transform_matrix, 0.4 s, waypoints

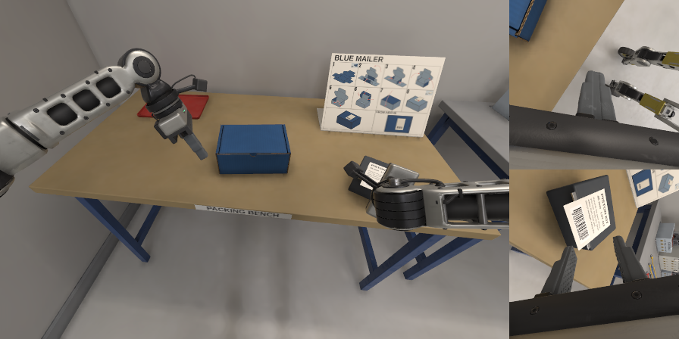R 443 -320 141, 68 -47 -57, 47 -32 82, 47. L 499 129 195, -9 -41 -91, -94 -26 21, 0. Base. Head 0 46. Camera 120 0 529, 70 0 -72, 0 -100 0
right matrix: 0.567 0.469 0.677 0.443 0.824 -0.321 -0.467 -0.320 -0.002 0.823 -0.568 0.141; gripper: 0.047
left matrix: 0.326 -0.941 -0.094 0.499 -0.876 -0.263 -0.405 0.129 0.356 0.215 -0.909 0.195; gripper: 0.000
base: 0.000 0.000 0.000
head: 0.000 0.801

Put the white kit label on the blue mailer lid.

right matrix: 0.568 0.470 0.675 0.480 0.823 -0.327 -0.465 -0.334 0.002 0.820 -0.572 0.092
left matrix: 0.326 -0.940 -0.095 0.499 -0.876 -0.263 -0.405 0.129 0.356 0.215 -0.909 0.194
